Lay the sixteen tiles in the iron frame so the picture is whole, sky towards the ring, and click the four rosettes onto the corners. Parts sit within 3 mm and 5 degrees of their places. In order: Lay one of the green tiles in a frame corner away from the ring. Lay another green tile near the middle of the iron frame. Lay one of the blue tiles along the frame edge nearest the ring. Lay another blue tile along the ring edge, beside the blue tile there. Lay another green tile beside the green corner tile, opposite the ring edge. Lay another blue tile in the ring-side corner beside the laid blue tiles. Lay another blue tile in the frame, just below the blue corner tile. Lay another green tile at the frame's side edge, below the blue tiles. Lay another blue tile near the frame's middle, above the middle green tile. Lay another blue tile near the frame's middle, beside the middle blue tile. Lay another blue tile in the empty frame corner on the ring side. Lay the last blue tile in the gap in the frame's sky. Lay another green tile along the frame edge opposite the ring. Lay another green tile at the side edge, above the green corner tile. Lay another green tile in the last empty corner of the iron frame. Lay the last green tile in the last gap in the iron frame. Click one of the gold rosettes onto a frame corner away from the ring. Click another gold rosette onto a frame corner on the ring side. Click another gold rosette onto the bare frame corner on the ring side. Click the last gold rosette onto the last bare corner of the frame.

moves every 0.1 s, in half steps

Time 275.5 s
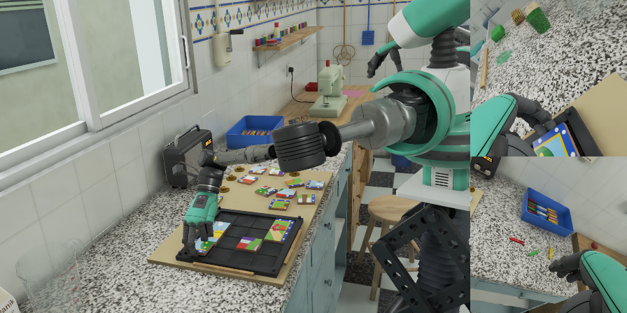C521 R629571621500600500426500568096t515488623i521606624m504606625r487607622l472604602e723562613 L468646485501600499537501593052t514489624i524422626m506422625r490458558l479459552e529569448

Lt500501500i500499500m500499500
Lt500501500i500499500m500498500
Lt500502500i500498500m500498500
Lt500502500i500497500m500498500
Lt500504500i500493500m500494500r500501502l500501502
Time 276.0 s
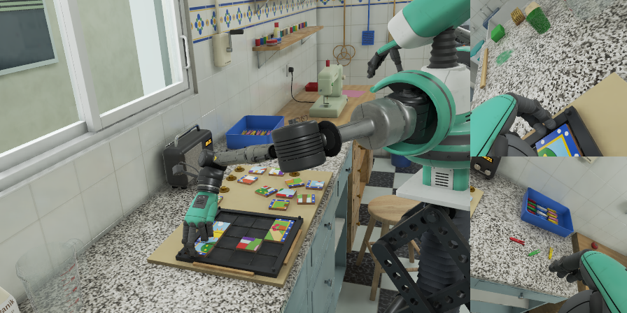C521 R629571621500600500426500568096t515488623i521606624m504606625r487607622l472604602e723562613 L468646485501600499537501593057t514491624i524419626m506419625r490458558l479459552e529569448

Lt501502500r500503503l500501503
Lr500503504
Lr500502503
L500498500t500499500r500500502l500500502
L500490500r500500502
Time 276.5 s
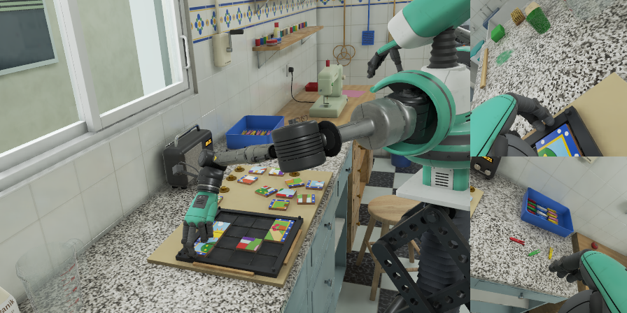C521 R629571621500600500426500568096t515488623i521606624m504606625r487607622l472604602e723562613 L468645485501600499537501593063t515492624i524414626m506414625r490461563l478460556e529569448

L503480503l500500502
L509468513500502500500r500500502l500500502
L518462529500504500500
L532470554500508500500r500499502l501501502
L543484576500512500500
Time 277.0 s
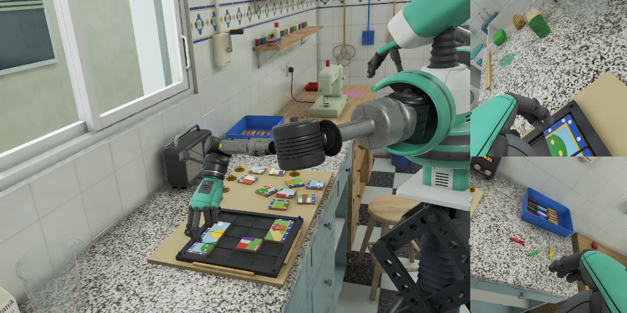C521 R629571621500600500426500568096t515488623i521606624m504606625r487607622l472604602e723562613 L473638493500600499541501591063t515492624i524414626m506414625r490460565l479461559e529567448

L555494596500514500500
L564498609502516499500e475492557
L566500615502516499500
L566500615500518500500
L568502613499518498500
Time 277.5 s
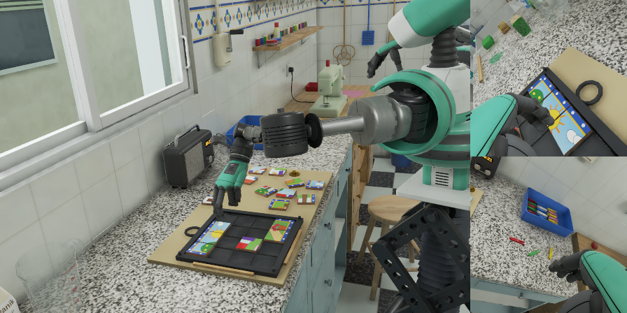C521 R629571621500600500426500568096t515488623i521606624m504606625r487607622l472604602e724562613 L489638521500600499554501584063t515492624i524414626m506414625r491460566l479461560e524566462

L566500615502518499500e482498585
L566500615502516499500e486496593
L566498615502516499500e492498600
L566500615500518500500e499504602
L565500613502518499500e506504601
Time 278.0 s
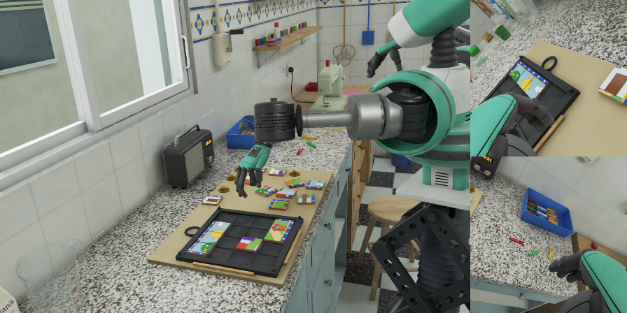C521 R629571621500600500426500568096t515488623i521606624m504606625r487607622l472604602e723562613 L506638550500600499566501575063t515492624i524414626m506414625r491460566l479461560e521566487

L560514602502516499500e512512596
L553524587502512499500e516518582
L538524565500510500500e516516561
L526520541500506500500e513512542
L513510521503504500500
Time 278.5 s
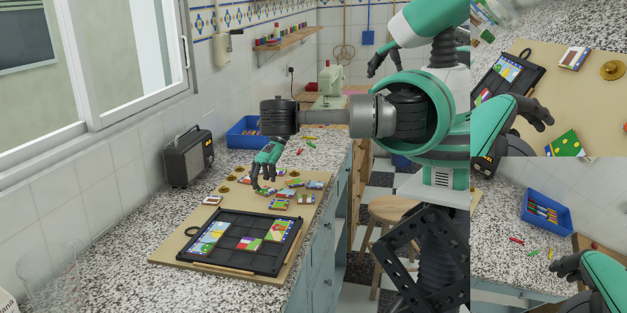C521 R629571621500600500426500568096t515488623i521606624m504606625r487607622l472604602e723562613 L517643568500600498572501569063t515492624i524414626m506414625r491460566l479461560e525570506

hold
hold
hold
hold
hold
L500508500
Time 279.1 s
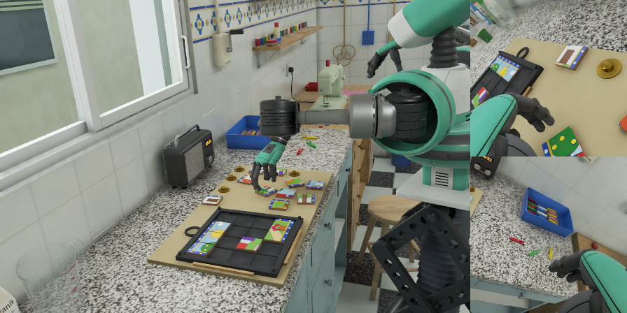C521 R629571621500600500426500568096t515488623i521606624m504606625r487607622l472604602e724562613 L517643568500600500573500569063t515492624i524414626m506414625r491460566l479461560e525570506

L500518500
L500526497
L499524498
L500518500
L501512502
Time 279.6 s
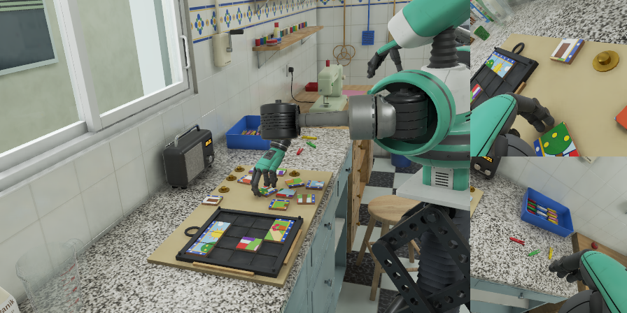C521 R629571621500600500426500568096t515488623i521606624m504606625r487607622l472604602e724562613 L517649568500600500573500569063t515492624i524414626m506414625r491460566l479461560e525573507

hold
Lt500497500i500501500m500503500
Lt500492500i500507500m500509500
Lt500489500i500511500m500512500
L500502500500500500500t500496500i500510500m500505500
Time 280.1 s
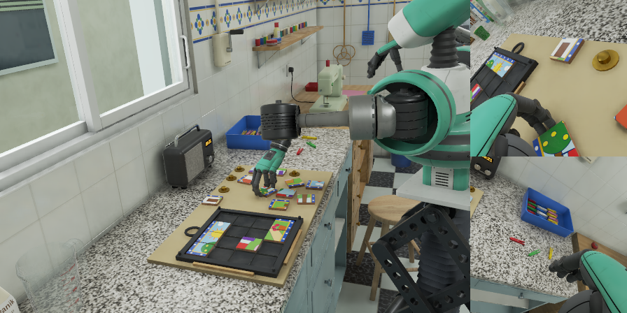C521 R629571621500600500426500568096t515488623i521606624m504606625r487607622l472604602e724562613 L517649568500600499573500569052t515487625i524419626m506419626r491460566l479461560e525573507

Lt500501500i500500499m500501500
Lt501495499i499500499m500502499r500499499l500500499
L501500502t501492499i499501499m500503499r500500497l500500497
L500492500i500503500
L500480497i500504500m500505500r499500497l501500497
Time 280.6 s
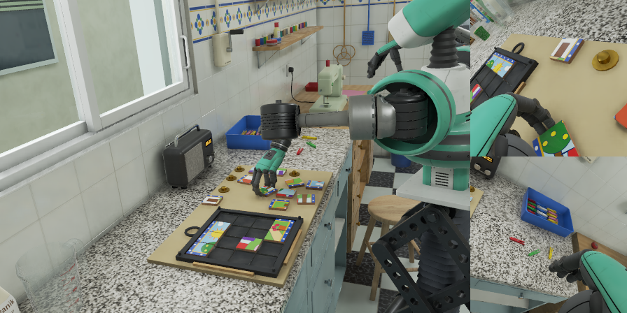C521 R629571621500600500426500568096t515488623i521606624m504606625r487607622l472604602e724562613 L517648568500600499573500569052t515486624i524419625m507419625r491460563l479461557e525573507

L494466484498504501500r500500497l501499497
L488458468498512501500
L477454443497522503500t500493500r500500497l500499498e482464434
L468458419497530503500e481462402
L460472397497536503500e486470372
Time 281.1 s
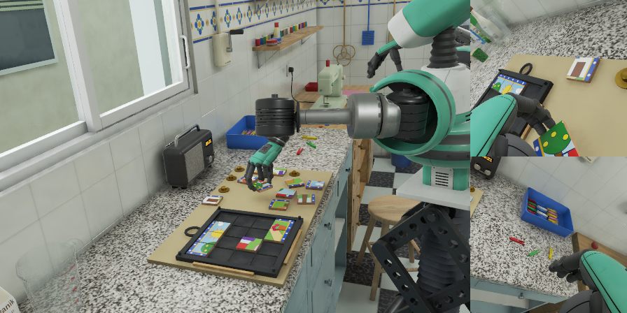C521 R629571621500600500426500568096t515488623i521606624m504606625r487607622l472604602e724562613 L512638555498600498583503555052t515487625i524420625m507420626r490460559l479460554e522566494

L455490385498542501500t500492499r500499499l500499499e498482352
L454498378498544501500e516496339
L454498378498544504500e535502331
L455500377498544504500m500504499r499499499
L455502377498544504500
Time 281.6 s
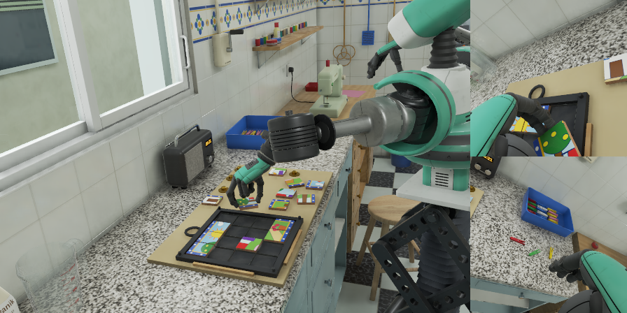C521 R629571621500600500426500568096t515488623i521606624m504606625r487607622l472604602e723562613 L500638524495600498598505519051t515486624i524420625m507420626r490459558l479459553e527565452

L454498378500544503500
L453498377500544503500
L454498375498544504500
L454502375498544504500
L458514388501540504500e610520440
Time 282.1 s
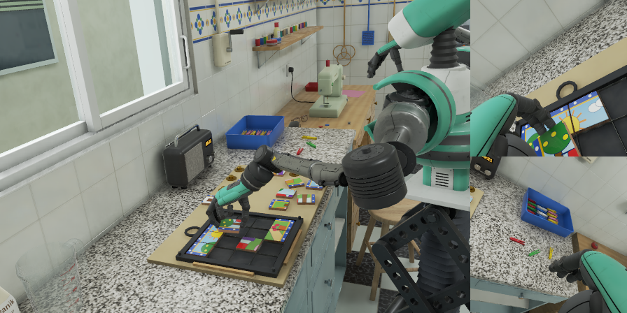C521 R629571621500600500426500568096t515488623i521606624m504606625r487607622l472604602e723562613 L489638497493600500598507483051t515486624i524420625m507420626r490459558l478459553e558574419

L462526403501536504500
L472526429501526504500
L480520451500518503500
L490510477
hold
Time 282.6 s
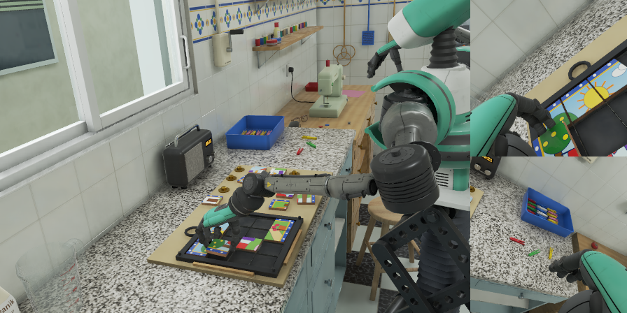C521 R629571621500600500426500568096t515488623i521606624m504606625r487607622l472604602e723562613 L482643480491600503593509463051t515486624i524420625m507420626r490459558l478459553e570574414

hold
hold
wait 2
L500500503
hold
hold
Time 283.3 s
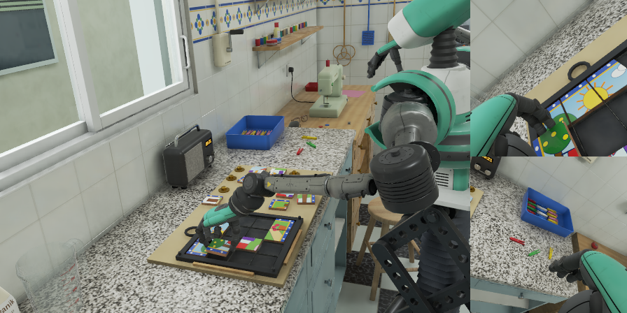C521 R629571621500600500426500568096t515488623i521606624m504606625r487607622l472604602e723562613 L483643480491600503593509463051t515486624i524420625m507420626r490459558l478459553e569574414

hold
L502504499502502499500
L502510499502504499500
L502514499
L500512500
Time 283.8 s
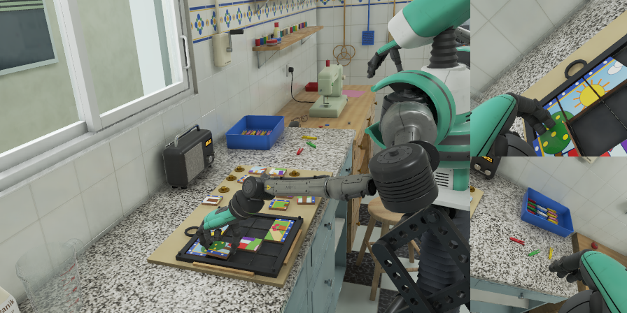C521 R629571621500600500426500568096t515488623i521606624m504606625r487607622l472604602e723562613 L483645480492600504592509462051t515486624i524420625m507420626r490459558l478459553e569574414

L500508500
L500504500t499493500i500503500r500499499
L500502500
Lt499494500i500502500m500503499
L500500500t500498500i500501500m500501500
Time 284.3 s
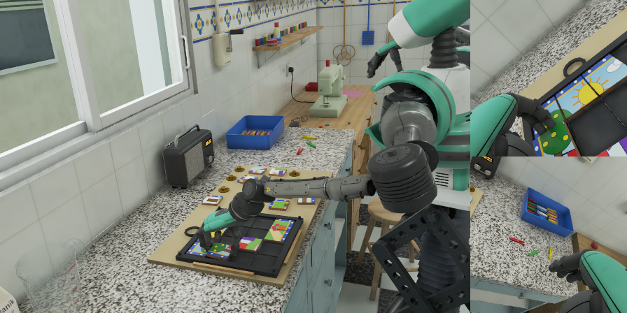C521 R629571621500600500426500568096t515488623i521606624m504606625r487607622l472604602e723562613 L483646480492600504592509462052t514487625i524420625m507420625r490458557l478459553e569574414

Lt501500500i500499500m500499500r500501500
Lt501501500i500498500m500499500
Lt501502500i500498500m500498500
Lt500503500i500497500m500498500
Lt500505500i500496500m500495500r500500502l500500502
